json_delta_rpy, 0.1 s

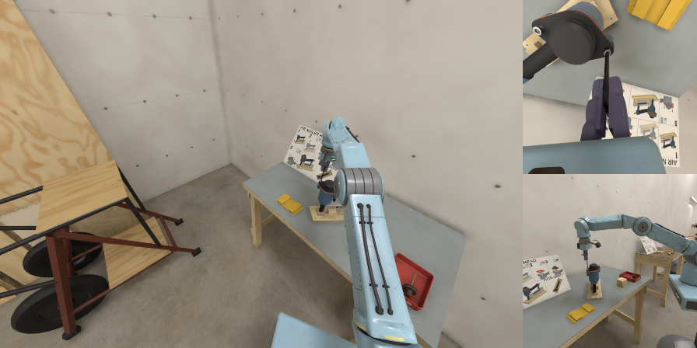R 731 163 1090, -1 0 -100, -4 100 0, 4. Camera 20 214 1582, 73 27 -63, 34 -94 0

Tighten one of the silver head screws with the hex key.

{"arm": {"position": {"x": 0.1, "y": -1.3, "z": 0.0}, "rotation": {"roll": -0.2, "pitch": 0.1, "yaw": -11.5}, "grip": 0.00}}
